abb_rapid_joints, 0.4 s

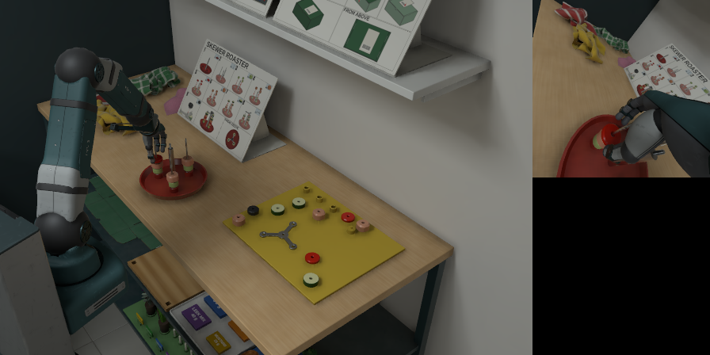R joints -25 28 111 4 0, 567 257 96, 0 0 -100, 91 42 0, 49, tips 15 15 124, 24 79 126, 7 79 125. Torso joints 659. Base. Camera -461 -941 1081, 66 49 -57, 60 -80 0
MoveAbsJ [-25.3,27.8,110.8,4.2,0.3], vmax, fine, tool0;
g_MoveTo 48.6;
Set_thumb [15.2,15.0,124.3];
Set_index [23.8,78.6,125.7];
Set_middle [6.7,78.7,125.4];
Set_torso [659.3];
Set_base [0.0,0.0,0.0];

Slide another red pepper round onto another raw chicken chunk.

MoveAbsJ [-23.4,19.4,108.2,15.6,0.3], vmax, fine, tool0;
g_MoveTo 48.5;
Set_thumb [14.6,14.6,124.3];
Set_index [23.8,78.7,125.7];
Set_middle [6.7,78.7,125.3];
